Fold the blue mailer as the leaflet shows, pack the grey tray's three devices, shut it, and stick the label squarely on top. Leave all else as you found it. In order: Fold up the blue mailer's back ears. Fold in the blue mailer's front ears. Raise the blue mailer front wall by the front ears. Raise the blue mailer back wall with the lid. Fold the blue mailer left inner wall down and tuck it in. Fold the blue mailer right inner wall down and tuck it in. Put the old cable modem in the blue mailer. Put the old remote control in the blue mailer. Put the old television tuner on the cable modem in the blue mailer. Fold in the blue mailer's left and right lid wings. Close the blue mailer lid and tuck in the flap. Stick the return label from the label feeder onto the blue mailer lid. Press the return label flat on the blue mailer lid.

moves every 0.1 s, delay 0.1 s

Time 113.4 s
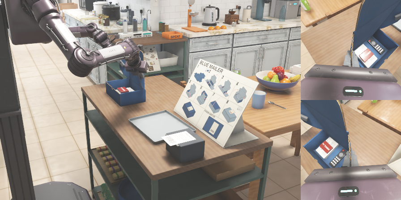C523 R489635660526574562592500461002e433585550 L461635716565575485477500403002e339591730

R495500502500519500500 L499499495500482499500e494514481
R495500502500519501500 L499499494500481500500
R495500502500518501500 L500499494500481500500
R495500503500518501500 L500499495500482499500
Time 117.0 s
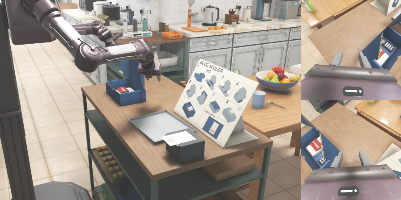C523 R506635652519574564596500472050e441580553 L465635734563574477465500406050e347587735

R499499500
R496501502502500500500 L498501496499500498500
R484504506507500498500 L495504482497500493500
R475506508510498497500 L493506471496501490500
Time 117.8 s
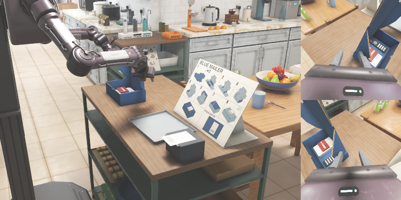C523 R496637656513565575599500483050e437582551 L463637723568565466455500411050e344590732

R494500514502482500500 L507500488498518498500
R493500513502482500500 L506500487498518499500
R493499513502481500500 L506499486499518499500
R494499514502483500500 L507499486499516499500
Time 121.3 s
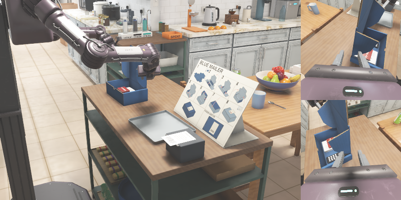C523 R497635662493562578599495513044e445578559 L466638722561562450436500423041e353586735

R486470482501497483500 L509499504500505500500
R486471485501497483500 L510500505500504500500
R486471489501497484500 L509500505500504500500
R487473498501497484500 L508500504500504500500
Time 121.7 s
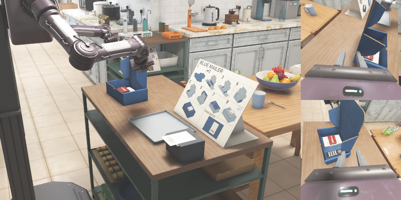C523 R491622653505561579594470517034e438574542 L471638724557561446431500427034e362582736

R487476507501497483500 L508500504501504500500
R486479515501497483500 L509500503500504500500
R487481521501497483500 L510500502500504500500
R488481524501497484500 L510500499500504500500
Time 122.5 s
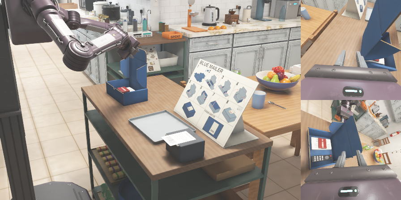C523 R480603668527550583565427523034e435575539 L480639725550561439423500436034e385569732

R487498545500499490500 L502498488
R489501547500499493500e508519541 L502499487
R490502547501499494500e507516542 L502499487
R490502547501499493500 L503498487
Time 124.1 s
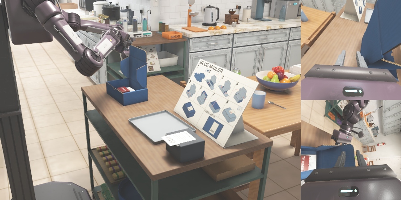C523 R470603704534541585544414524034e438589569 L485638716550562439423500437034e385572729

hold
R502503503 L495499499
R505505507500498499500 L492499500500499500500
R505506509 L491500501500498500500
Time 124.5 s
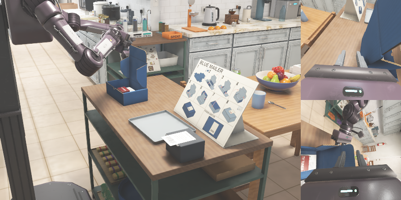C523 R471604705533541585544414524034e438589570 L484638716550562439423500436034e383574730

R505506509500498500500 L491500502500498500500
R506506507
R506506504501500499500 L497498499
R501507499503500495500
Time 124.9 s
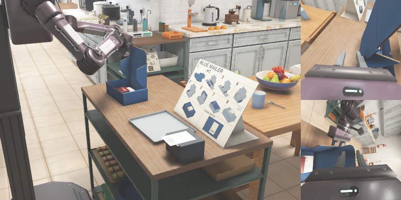C523 R474606710532541586543413526034e439589574 L481639718552562440424500435034e379576731

R495505496506500490500 L497499497
R492504494508500487500
R492505494508500486500
R494506495508500485500
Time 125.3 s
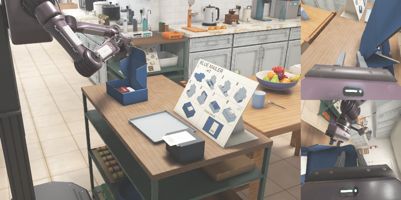C523 R473607709536528589531406517035e436591571 L481639717551562440424500435034e378576732

R494508495508500485500
R491511494507500486500
R489515492505501489500
R487521491502501494500
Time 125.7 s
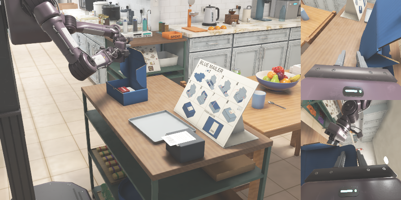C523 R470608707540506591508400503036e431594569 L481639717551562440424500435034e379576731

R487528491
R490532493496500503500
R493529495496500505500
R495526496496500507500 L497500498
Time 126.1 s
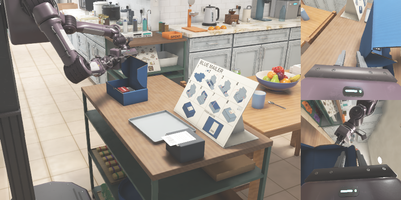C523 R464616703541502591503400501035e426597567 L481638717552562440424500435034e379576731

R496523497495500508500 L494499497
R498518498494500510500 L493498496
R498517498493500512500 L493498495
R496515496492500512500 L492498494
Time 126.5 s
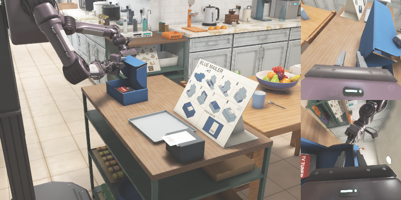C523 R463626703540513591514401508034e425597567 L480639717551562441424500435033e377577732

R492514494492500513500 L490499493
R484514489491500514500 L486500491
R475516485490500516500 L483502489
R472520483490500517500 L483505489
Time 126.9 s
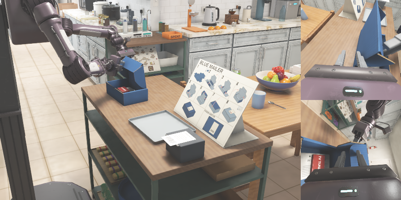C523 R459632700535531588532407519034e425596564 L476639714552562440424500435034e371581733

R472523483491500516500 L484507489
R475525484491500516500e500498495 L486510490
R479524487491500515500 L488511491
R488515492494500510500 L492508494
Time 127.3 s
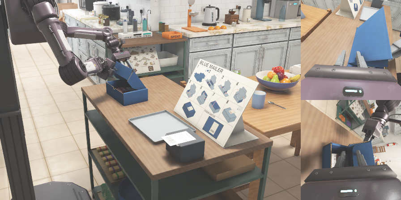C523 R447641693526550583553421531034e424596559 L470642711552561441424500434034e363585732

R496505497497500504500
hold
hold
R496509497 L496505496
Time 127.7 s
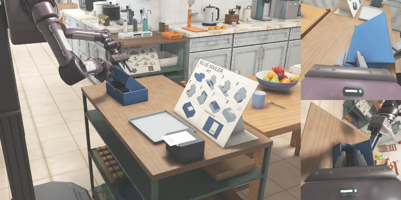C523 R444645691521557580560428535034e424596559 L468643710552561440425500434034e362586732

R491518494 L494508495
R491520494 L494510495
R494516496 L495509495
R496511497 L496509496
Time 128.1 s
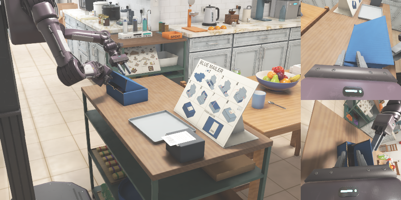C523 R440652689521557580560428536034e421597558 L466646709552561440424500434034e360587731

R495507497 L496510496
R495503497 L496511496
R494499496 L495513496
R488491492 L495514497
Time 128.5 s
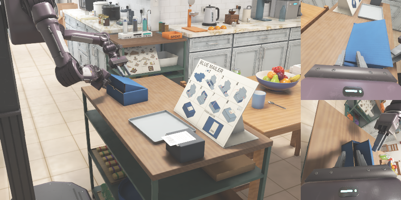C523 R439655688521557579560428536034e420597558 L466648708552561440425500434033e360587731

R482483489501500498500 L495514497501500501500
R476479486504499493500 L497511497
R476478485507499489500 L498508499
R485486490505500491500
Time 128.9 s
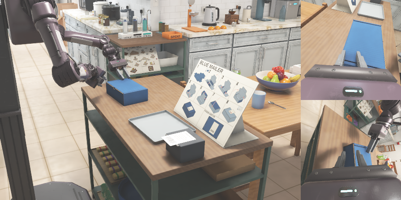C523 R431649684523554581556425534034e417596552 L465652707552561440425500434034e360588730

L498507500
R500500501501500500500
hold
hold
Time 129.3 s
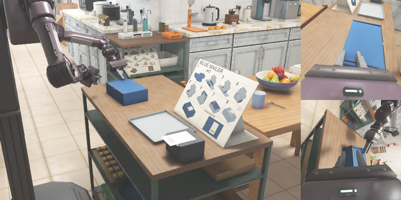C523 R428645681527548584550419530034e415595549 L465652707553560440424501434034e360588730

R508494480500503497486 L497502499
R518488460501505495500 L496496499
R521486453501506494500 L498491498
R521486454501506494500 L501487498500500501466e501500499
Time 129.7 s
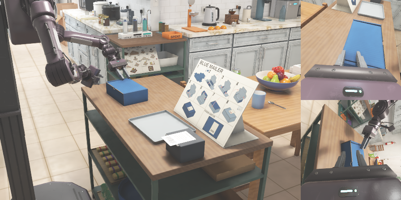C523 R433642670533546582548416527034e415588538 L464652707552561440425500434034e359588730

R521486454501506494500 L500487498
R521486455501507494500 L500487497501500500500
R521486456502507493500 L500488498501499500500
R521486456502506493500 L500489497
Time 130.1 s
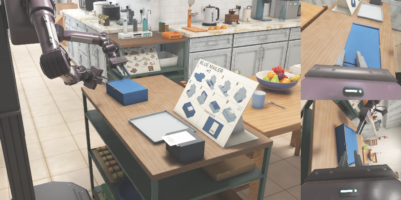C523 R442637652544542580543413522020e416578528 L465647707552562441425500434034e359589730

R521486455501506494500 L501488496500499501500
R522486455501507494500 L502488496501499501500
R521487455501507494500 L501489496501499500500
R521487455501507494500 L501489496501499500500
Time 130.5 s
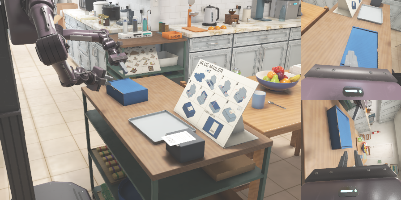C523 R453631633555536576536408517020e418562519 L466642705552563442426500433000e358588731

R521487455501506494500 L501489497501499501500
R521487455501506494500 L501488496501499501500
R521490455501506494500 L501489496
R521494455501505495500 L501490496501499501500
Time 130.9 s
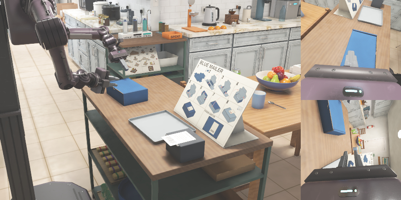C523 R464624610566528570529405511020e421545515 L467636703552565444427500432000e358588731

R521497454501505496500 L501489496
R521499454500504496500 L501489496501499500500
R521500454500504496500 L501488496501499500500
R521500454501504496500 L501489496501499501500
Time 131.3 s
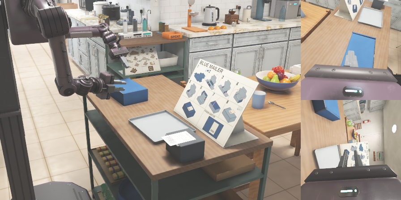C523 R473624592571524566524403509020e423540515 L468632702552566446428500431000e358588731

R522499454501504496500 L501489496500499501500
R522499454500504496500 L501489496500499501500
R521500454500504497500 L501489497501499501500
R521500454501504497500 L500489497501499500500
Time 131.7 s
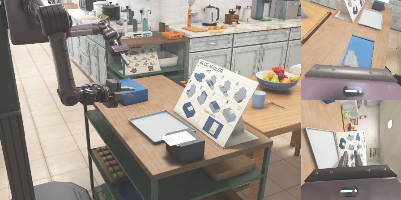C523 R484624571576519563519402507020e423538515 L469628700552567447429500430000e360587731

R521499454501504496500 L500489496501499500500
R521499455500504496500 L501489496501499501500
R521499455500504497500 L501489496
R521499454501504497500 L501489497501499501500
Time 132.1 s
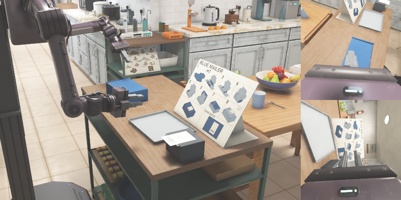C523 R496624548580514558514401505020e421544515 L470622698552569449430500428000e362586732

R521499454500505496500 L501489497
R521499455500505496500 L501489496500499500500
R523499455501504496500 L501488496501499500500
R521499458500503496500 L500489497501499501500e507494503
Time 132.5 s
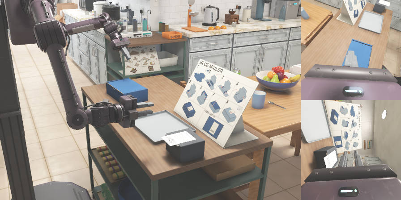C523 R506624527584509554509400503020e417558517 L472618696552570451431500427000e364585732

R511499473500503498500 L499494498
R502499491
hold
hold
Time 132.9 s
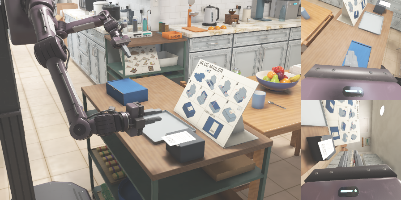C523 R511624518586507551506400502020e416566520 L472616695552571452432500427000e364584733

hold
L499499500
R498499501 L498498499
R497498502 L496498500
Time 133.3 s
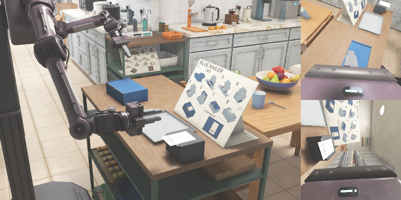C523 R511624518586507551506400502020e416566520 L472616695552571452432500427000e364584733

hold
L498499501
hold
L499499500
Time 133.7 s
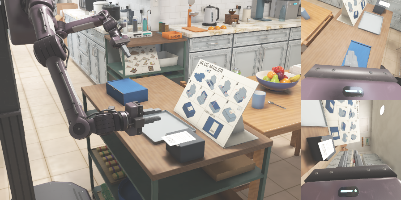C523 R511624518586507551506400502020e416565520 L471615695552571452432500427000e364584733

R499500501e497501499 L499500500
R499505501e497506499 L498505500e502505500
R498512501e500514500 L498513500e501513500
R498518500e501522502 L498520501e501519499
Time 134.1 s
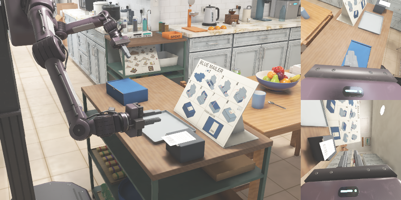C523 R511627518586507551506400502020e415568519 L471618695552571452432500427000e364587733

R499524500e500529504 L499525501e501522498
R499525501e500529504 L499525500e501522499
R499522501e501524502 L498522500e501521499
R498519501e501521501 L498519501e501520499
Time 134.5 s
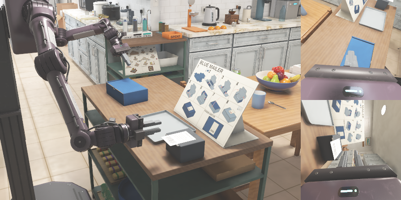C523 R511638518586507551506400502020e415580520 L471630695552571452432500427000e363597733

R498518501e500520500 L498518500e502519499
R498517500e501520500 L499518500e502519499
R499517500e501519500 L499518501e502519500
R499513501e502513497 L499514501e503519500
